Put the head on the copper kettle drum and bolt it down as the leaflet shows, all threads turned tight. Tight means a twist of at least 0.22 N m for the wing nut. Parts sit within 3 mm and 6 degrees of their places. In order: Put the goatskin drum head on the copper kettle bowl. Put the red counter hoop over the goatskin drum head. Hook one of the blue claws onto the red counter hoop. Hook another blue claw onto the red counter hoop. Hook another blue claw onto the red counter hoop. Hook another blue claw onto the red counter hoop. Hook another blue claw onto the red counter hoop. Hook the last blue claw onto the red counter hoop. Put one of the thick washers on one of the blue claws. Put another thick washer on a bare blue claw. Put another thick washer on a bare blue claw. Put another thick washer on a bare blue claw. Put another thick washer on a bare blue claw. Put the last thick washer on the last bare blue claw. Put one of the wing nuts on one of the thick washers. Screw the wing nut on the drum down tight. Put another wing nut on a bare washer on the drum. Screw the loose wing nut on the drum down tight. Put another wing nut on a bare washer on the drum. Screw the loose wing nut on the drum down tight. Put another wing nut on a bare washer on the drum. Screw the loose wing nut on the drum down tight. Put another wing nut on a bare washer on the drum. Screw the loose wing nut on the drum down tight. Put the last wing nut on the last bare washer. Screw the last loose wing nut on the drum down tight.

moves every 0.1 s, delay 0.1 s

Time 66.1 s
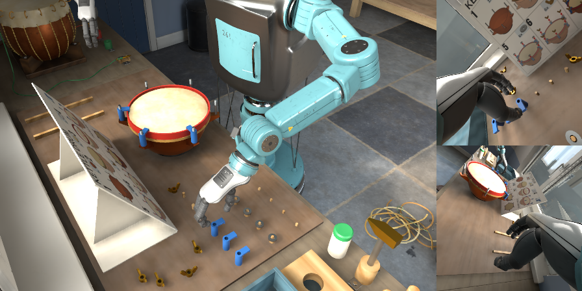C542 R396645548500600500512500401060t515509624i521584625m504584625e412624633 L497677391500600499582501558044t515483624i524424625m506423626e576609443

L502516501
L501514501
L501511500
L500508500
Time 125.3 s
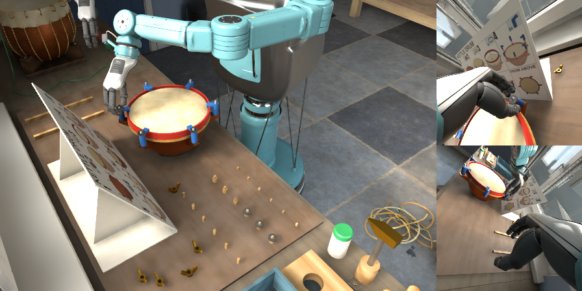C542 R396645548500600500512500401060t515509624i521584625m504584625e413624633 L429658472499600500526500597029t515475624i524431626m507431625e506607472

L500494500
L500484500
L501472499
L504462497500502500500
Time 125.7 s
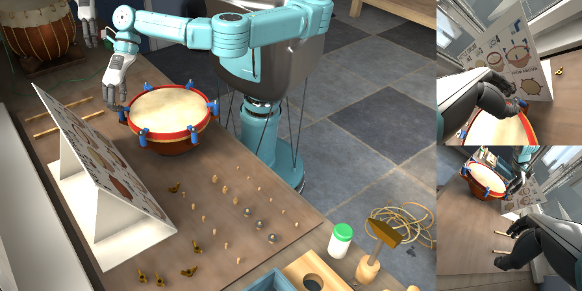C542 R396645548500600500512500401060t515509624i521584625m504584625e413624633 L429654472499600500526500596029t515475624i524431626m507431625e506606472

L512457491500504500500
L524458482499506500500e525476478
L536470473500508499500e540481467
L545487467500509499500
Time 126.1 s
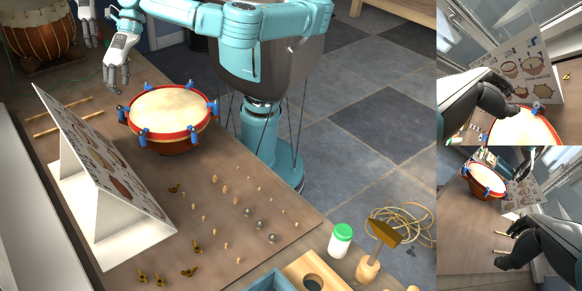C542 R396645548500600500512500401060t515509624i521584625m504584625e413624633 L436637466498600499533501595029t515475624i524431626m507431625e512597467

L549502464500509500500
L549512464500510500500
L548517465500510499500e559511472
L548520466500511499500
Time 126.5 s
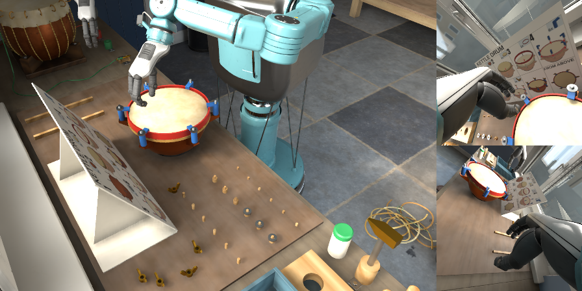C542 R396645548500600500512500401060t515509624i521584625m504584625e412624633 L456638451498600499546501589029t515475624i524431626m507431625e534598451

L547522466500511499500
L547522465500511499500
L547523465500511500500
L547523466501511500500e559514501
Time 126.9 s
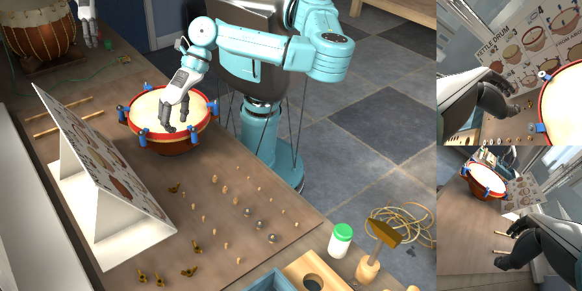C542 R396645548500600500512500401060t515509624i521584625m504584625e413624633 L476647436499600499560501580029t515475624i524431626m507431625e560605443

L546524466501511499500e556510506
L545524466500511499500
L545526466500510500500
L545528467500509500500
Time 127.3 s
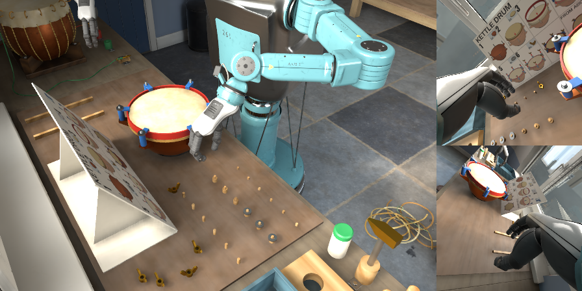C542 R396645548500600500512500401060t515509624i521584625m504584625e413624633 L495658421500600500572500569029t515475624i524431626m507431625e583610444

L542530469500508500500
L537531473499507500500
L529531479499506500500
L521531485500504499500
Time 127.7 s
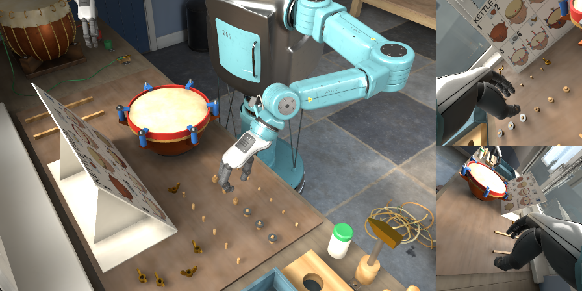C542 R396645548500600500512500401060t515509624i521584625m504584625e413624633 L511670408499600500579501561029t515475624i524431626m507431625e598615449

L513528490500503499500
L506523495500502500500
L502515499
hold
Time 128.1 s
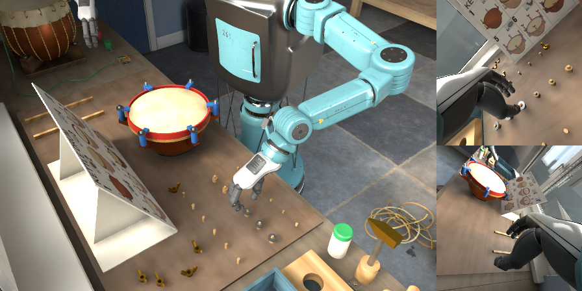C542 R396645548500600500512500401060t515509624i521584625m504584625e412624633 L516681405500600500582500558029t515475624i524431626m507431625e599617450

L500501500
L500500500
hold
L500501500
L501508500
L501515500
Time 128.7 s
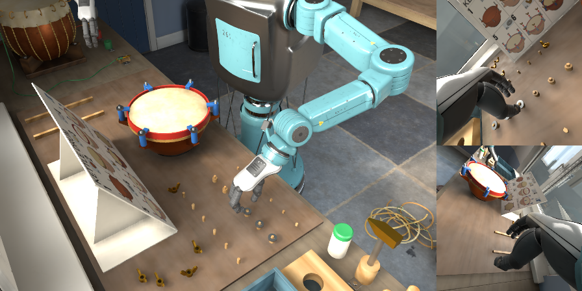C542 R396645548500600500512500401060t515509624i521584625m504584625e412624633 L516683405499600500582501558029t515475624i524431626m507431625e599618450

L501517501
L501514501
L501510500
L501507499
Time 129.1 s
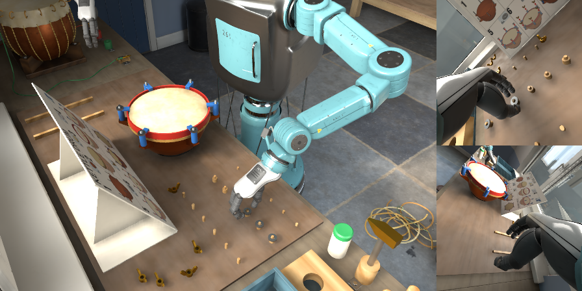C542 R396645548500600500512500401060t515509624i521584625m504584625e412624633 L517689405500600500582501557029t515475624i524431626m507431625e599619449

L500504500
hold
hold
hold
Lt500494500i500506499m499505500
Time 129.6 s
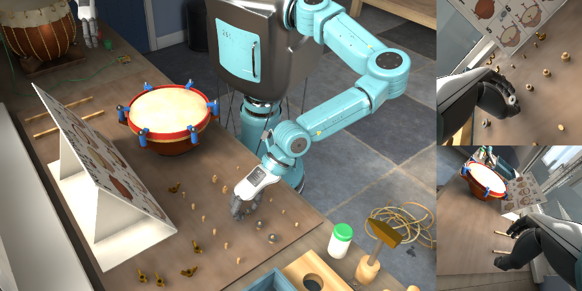C542 R396645548500600500512500401060t515509624i521584625m504584625e412624633 L517690405500600500582501558029t515475624i524431626m507431625e598620449

Lt500490500i500506500m499510500
Lt500495500
Lt500496500i500505500m500505500
Lt500499500i500501500m500500499
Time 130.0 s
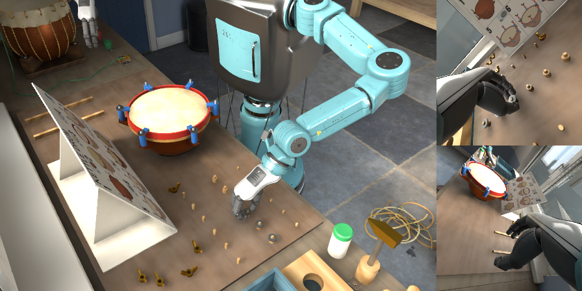C542 R396645548500600500512500401060t515509624i521584625m504584625e412624633 L517690405500600500582501558017t515469625i524437626m506439626e598620449

Lt501494499i500502499m500501499
L500494500t501494498m500502499
L500484500t501494498i500502499m500504499e502492500
L497471502t500496499m500503499
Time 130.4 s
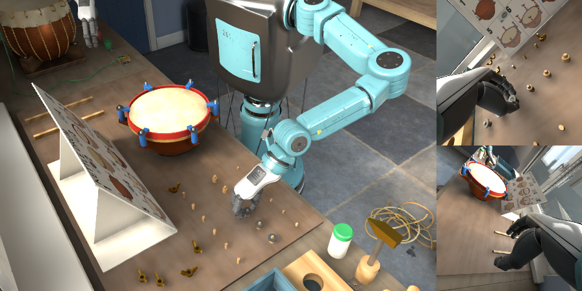C542 R396645548500600500512500401060t515509624i521584625m504584625e412624633 L517689405500600500582501558015t515468624i524439625m506438625e598620449

L494460506
L488454514500501500500
L480451522
L472454530500501500500
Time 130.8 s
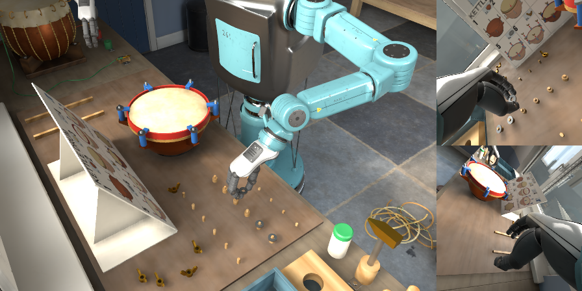C542 R396645548500600500512500401060t515509624i521584625m504584625e412624633 L513672409499600499582501557015t515468624i524439625m506439625e600615450

L467461537
L464469542500502499500
L462476545t500495499m500503499e471490488
L460482547501502500500e465489488
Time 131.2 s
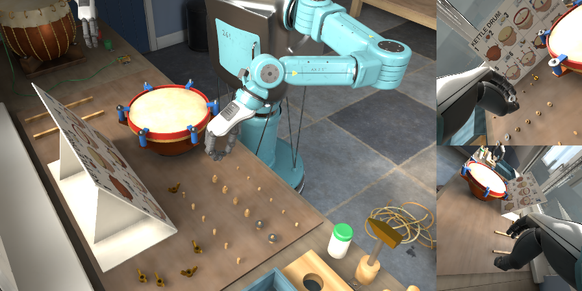C542 R396645548500600500512500401060t515509624i521584625m504584625e412624633 L499656425500600499583501555015t515468624i524439625m506439625e594612447

L459486548e461490489
L459488549e455489491
L460490550500502500500
L460491550
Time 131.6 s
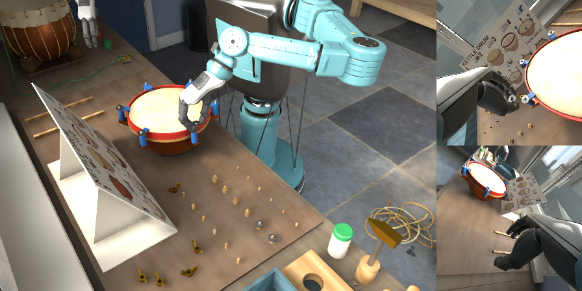C542 R396644548500600500512500401060t515509624i521584625m504584625e412624633 L483650446500600499584500554015t515468624i524439625m506439625e577607443

L461492550500502500500
L461492550e443489505
L461493550e443486510
L461495551501502501500
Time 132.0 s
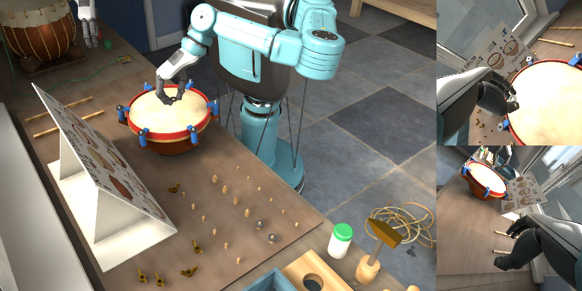C542 R396645548500600501512501401060t515509624i521584625m504584625e412624633 L467646468500600499585501552015t515468624i524439625m506439625e554603443

L462497551
L464500550500501500500
L466502547500501500500e450495527
L471507541
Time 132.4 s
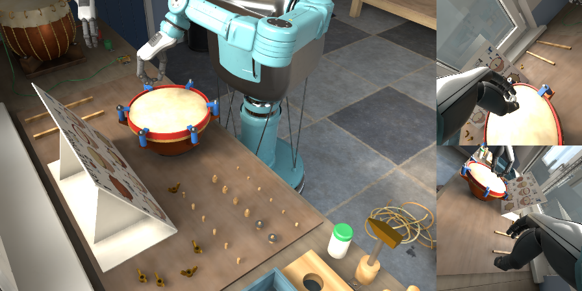C542 R396645548500600501512501401060t515509624i521584625m504584625e412624633 L451646490500600500586500551015t515468624i524439625m506438625e531600452

L478512533
L485516523
L492517512t499496499
L497514504i499501500
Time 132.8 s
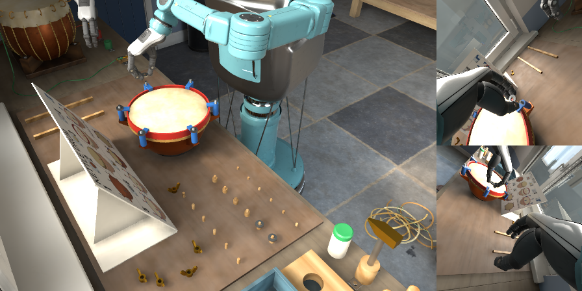C542 R396645548500600500512500401060t515509624i521584625m504584625e412624633 L443651502500600500586500550015t515468624i524439625m506438625e517602461

L500508501
hold
Li500501500
hold
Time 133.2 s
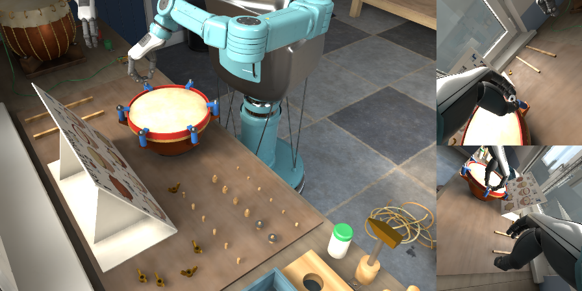C542 R396645548500600500512500401060t515509624i521584625m504584625e412624633 L443654503499600500586500550015t515468624i523438625m506438625e515604462

hold
L501502500498500499500
L501504500
L501504500498500499500
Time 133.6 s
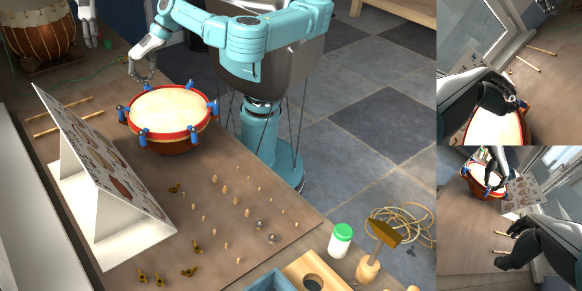C542 R396645548500600500512500401060t515509624i521584625m504584625e413624633 L443654503500600498586501550015t515468624i524438625m506438625e515604462

L500503500
L500503500
L500505500
L500506500
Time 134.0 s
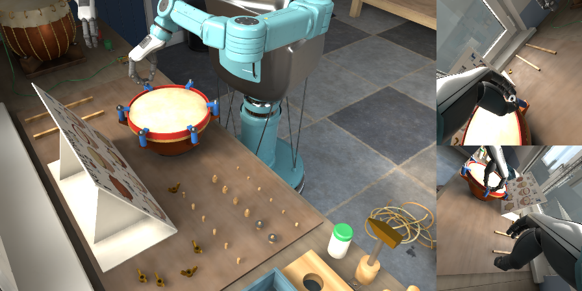C542 R396645548500600500512500401060t515509624i521584625m504584625e413624633 L443656503501600497586501550015t515468624i524438625m506438625e515604463

L500506500
L500505500
L500504500
hold
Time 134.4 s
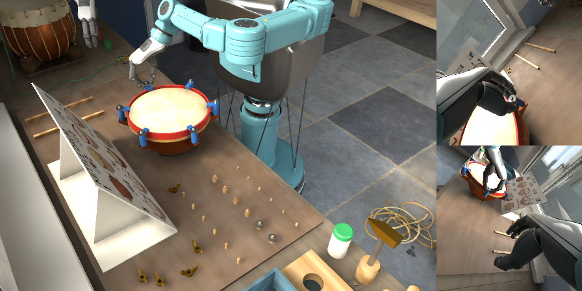C542 R396645548500600500512500401060t515509624i521584625m504584625e413624633 L443658503501600497586501550015t515468624i524438625m506438625e515606463

hold
hold
Lt500498500m500502500
Lt500499500i500501500m500501500
Lt500501500i500499500m500499500
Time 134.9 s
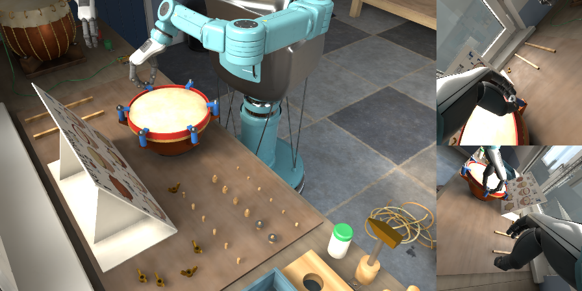C542 R396645548500600500512500401060t515509624i521584625m504584625e412624633 L443659503501600497586501550015t515469625i524438625m506438626e515606463

Lt500502500i500498500m500498500
Lt500502500i500497500m500497500
Lt500503500i500496500m500497500
Lt500505500i500495500m500495500
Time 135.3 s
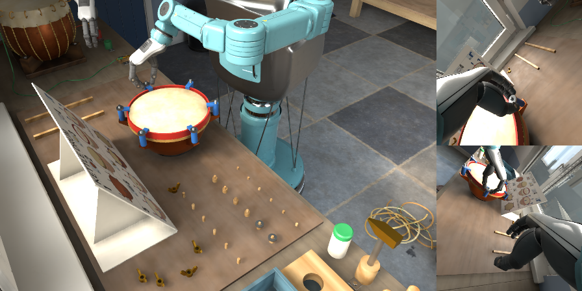C542 R396645548500600500512500401060t515509624i521584625m504584625e412624633 L443658503501600497586501550020t515471625i524436625m506436626e515606463

hold
hold
hold
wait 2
L500495500
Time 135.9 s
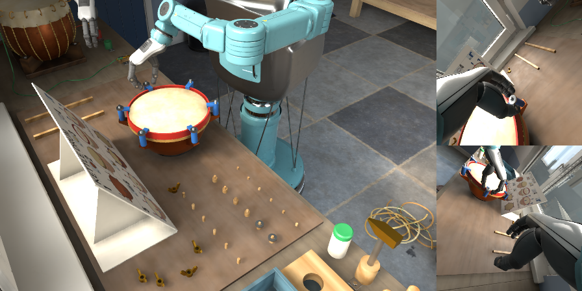C542 R396645548500600500512500401060t515509624i521584625m504584625e412624633 L443658503501600497586501550029t514475625i524432625m506431626e515606463

L500484500e502488500
L501471499500501500500e504482499
L502461497500502500500e507478498
L507455490500504500500e515477493
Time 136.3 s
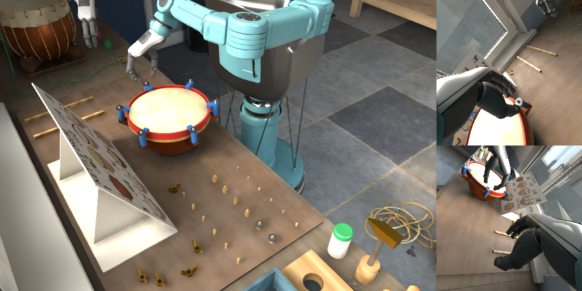C542 R396645548500600500512500401060t515509624i521584625m504584625e412624633 L443650502501600497587501549029t514475625i524432625m506431626e515602463

L515451481500505500500
L525459470501506500500
L532474459501507500500
L536489453500507499500
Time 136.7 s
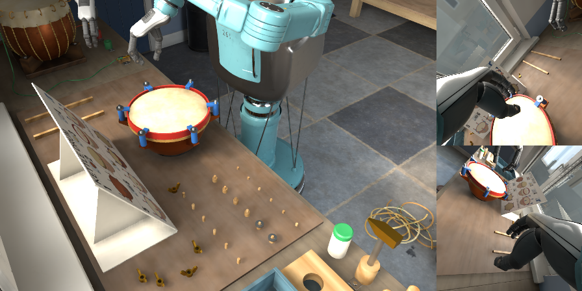C542 R396645548500600500512500401060t515509624i521584625m504584625e412624633 L451632493500600498590501543029t514475625i524432625m506431626e525594457

L537501451500508499500e556511475
L538509451500508500500e560515479
L538514451500508500500e560520484
L537516452500509499500e557521490
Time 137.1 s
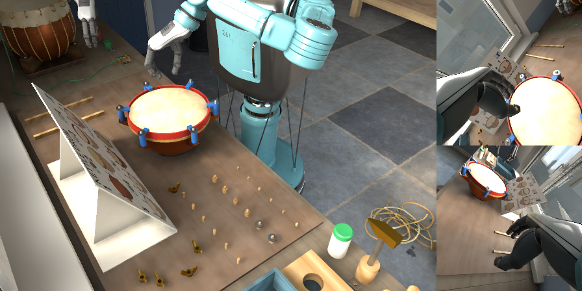C542 R396645548500600500512500401060t515509624i521584625m504584625e412624633 L466633472500600498595501532029t514475625i524432625m506431626e549598445

L536518453501510499500e554519496
L536520453501510500500
L537520452500509500500
L537521453500509500500
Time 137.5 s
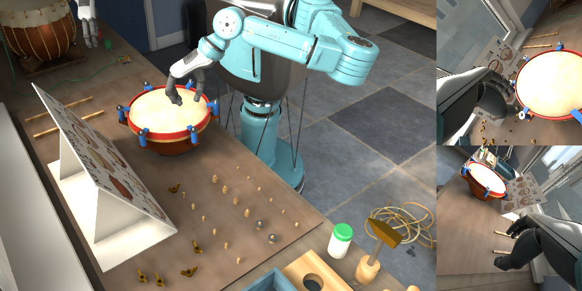C542 R396645548500600500512500401060t515509624i521584625m504584625e413624633 L481641451500600499598500518029t514475625i524432625m506431626e572607442

L536521453500509500500
L536521453500510500500
L536521453499510499500
L536523453499509499500
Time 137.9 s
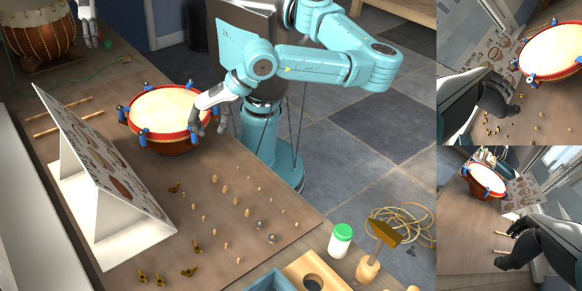C542 R396645548500600500512500401060t515509624i521584625m504584625e413624633 L496649431499600500600501505029t514475625i524432625m506431626e588613445

L536524454500508500500
L535526455500508500500e505505502
L534528456499508500500e498506499
L531530459499507500500e493508497
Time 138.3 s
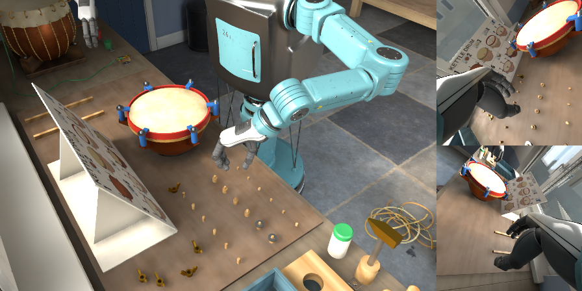C542 R396645548500600500512500401060t515509624i521584625m504584625e413624633 L511660411499600500600501493029t514475625i524432625m506431626e593616447

L528533464500506500500e488510496
L522533471499505499500
L516532480499504499500
L510529488
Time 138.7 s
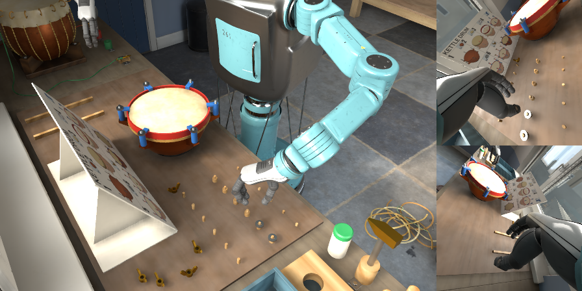C542 R396645548500600500512500401060t515509624i521584625m504584625e413624633 L521673397499600500599501485029t514475625i524432625m506431626e589620446

L504523494500501500500
L501515498
L501507499
L500502500
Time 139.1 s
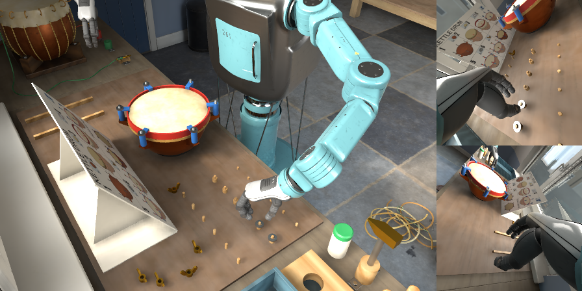C542 R396645548500600500512500401060t515509624i521584625m504584625e413624633 L523682395499600500599501483029t514475625i524432625m506431626e585624445

hold
hold
L501507501
L502514501
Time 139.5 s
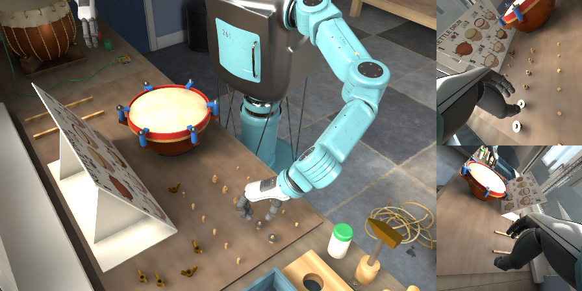C542 R396645548500600500512500401060t515509624i521584625m504584625e413624633 L523682395499600500599501483029t514475625i524432625m506431626e585624445

L502517501
L501515501
L501511500
L500507500
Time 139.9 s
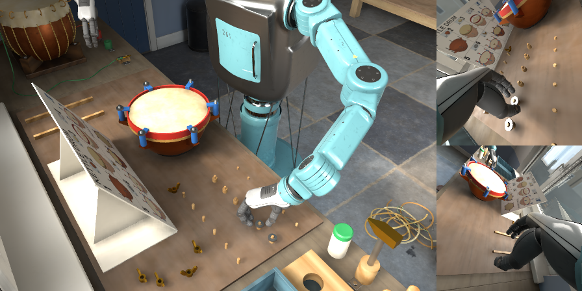C542 R396645548500600500512500401060t515509624i521584625m504584625e413624633 L524689395499600500599501483029t514475625i524432625m506431626e585627445

L500503500
hold
hold
Lt501494500i500503500m500504500
Lt501492500i500505500m500506500
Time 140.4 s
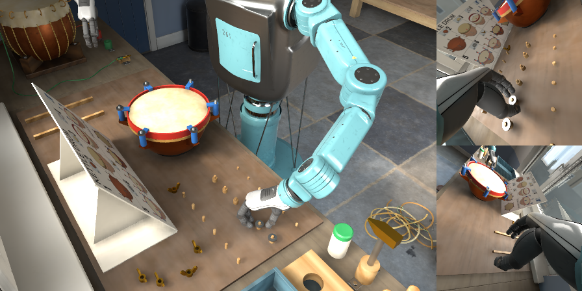C542 R396645548500600500512500401060t515509624i521584625m504584625e413624633 L524690395499600500599501483029t514475625i524432625m506431626e584627446

Li500505500m500506500
Lt500494499i500505500m500506499
Lt500499499i500505500m500505499
Lt500497499i500501500m500502499
